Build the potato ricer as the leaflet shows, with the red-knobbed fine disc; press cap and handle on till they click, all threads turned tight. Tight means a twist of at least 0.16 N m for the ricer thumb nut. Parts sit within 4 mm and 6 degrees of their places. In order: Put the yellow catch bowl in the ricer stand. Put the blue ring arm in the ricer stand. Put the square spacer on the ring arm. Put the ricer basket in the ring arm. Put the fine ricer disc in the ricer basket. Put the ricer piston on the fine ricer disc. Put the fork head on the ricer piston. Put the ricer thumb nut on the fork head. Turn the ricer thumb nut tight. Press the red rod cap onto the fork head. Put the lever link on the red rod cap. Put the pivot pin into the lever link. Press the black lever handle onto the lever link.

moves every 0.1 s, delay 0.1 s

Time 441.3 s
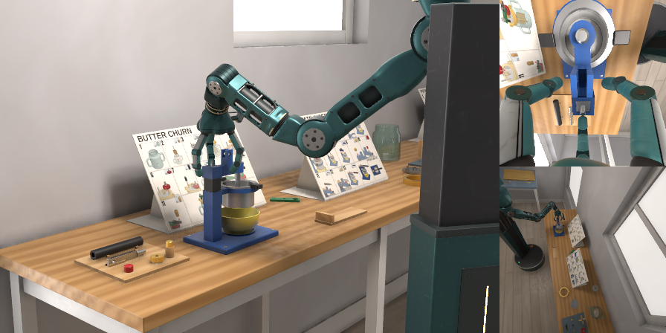C512 R477585665500600503531503405085t500453652i539523652m447531652e538559630

Rm502499500
Rm504498500
Rm504498500
Rm504497500
Rm504498500
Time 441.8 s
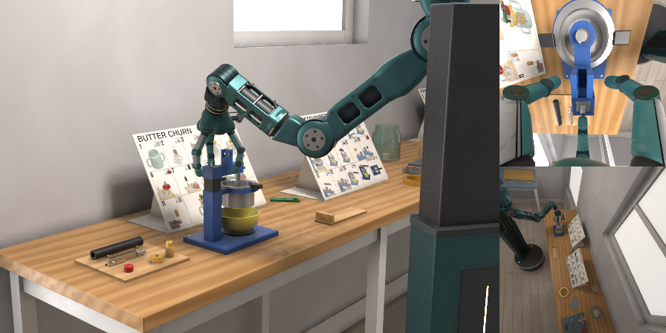C512 R477585665500600503531503405085t500452652i541524652m450529652e538559630

R500495500m504497500
R500485500m504497500
R500475499t500505500i495497500m504498500
R501468499t500511500i490494500m508496500
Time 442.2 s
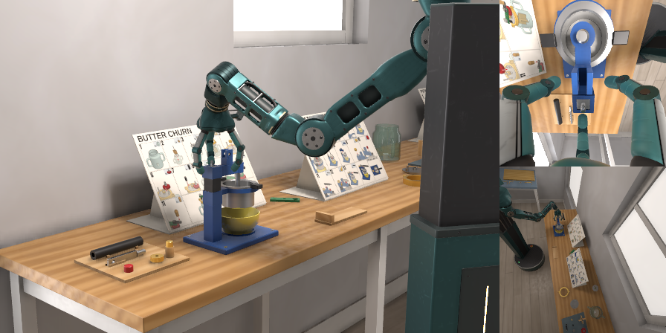C512 R477581665499600503531503405081t500453652i541524652m455526652e537557630

R500465499t500511500m510494500
R500464499t500504500i496498500m510494500
R500468500t500502500i497498500m503499500
R500476500t500510498i488493497m510494498
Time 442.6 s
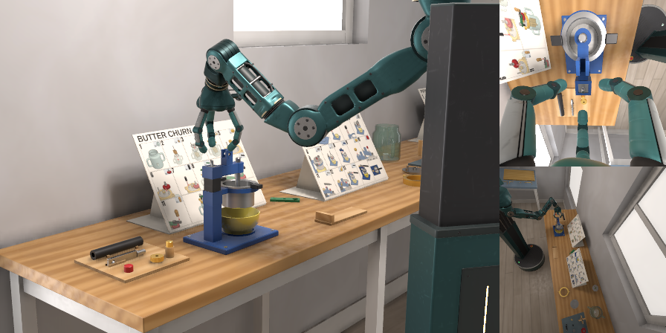C512 R477566665499600503531503405060t500462652i533519652m465520652e532550632

R501485500t500502500i498499500m503498500
Rt500504499i494497498m507496498
Rt500496501i505503501m499500501
hold
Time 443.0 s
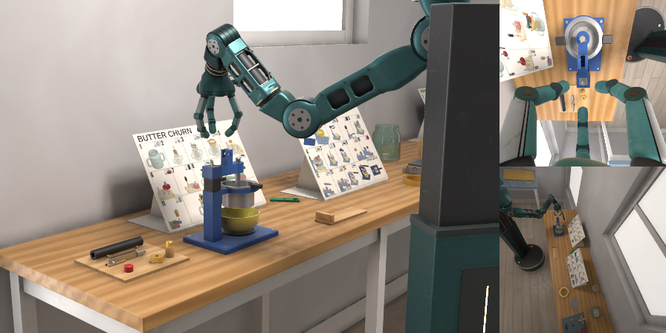C512 R477561665499600503531503405048t500467651i527515651m471517651e530548632

hold
B501500503
B504500513
B509500527
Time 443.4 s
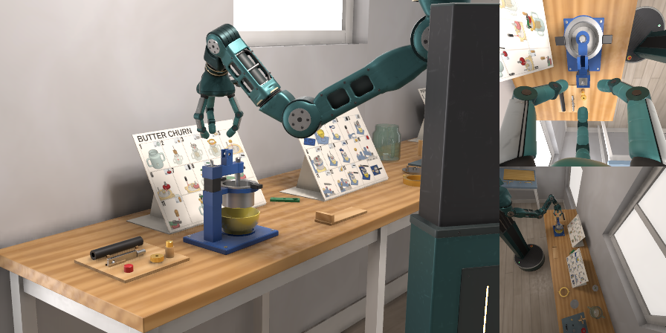C512 R477561664499600503532503405054t500465652i531518652m469518652e530548632

R499500500 B514501541
B519501553
B522501563
R498501500 B525502570
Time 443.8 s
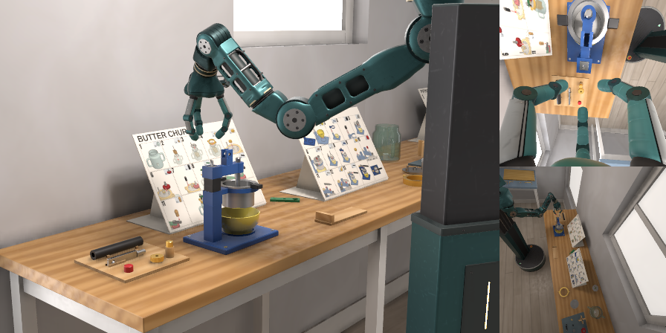C512 R467561653499600503543503410054t500465652i531518652m469518652e522548627

R499500499 B526502576
B527502576
B526502575
B525502572
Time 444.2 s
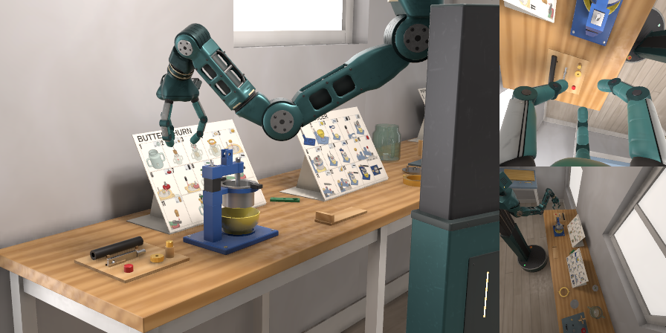C512 R453561632499600503562503422054t500465652i531518652m469518652e513547619

B523501565
B519501554
B515501544
R501499500 B511501532
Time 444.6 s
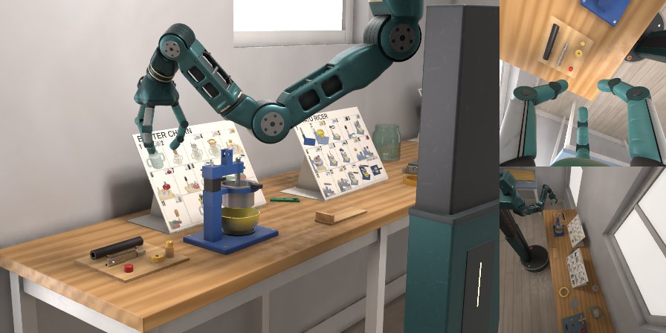C512 R445561613498600502575503434054t500465652i531518652m469518652e507547611

B506500517
R501500502
hold
hold
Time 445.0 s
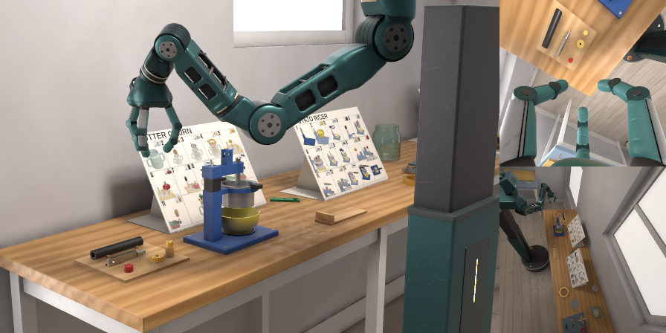C512 R444561608498600502578503438054t500465652i531518652m469518652e506548610

hold
hold
R499512504500501500500
R499525508500502500500
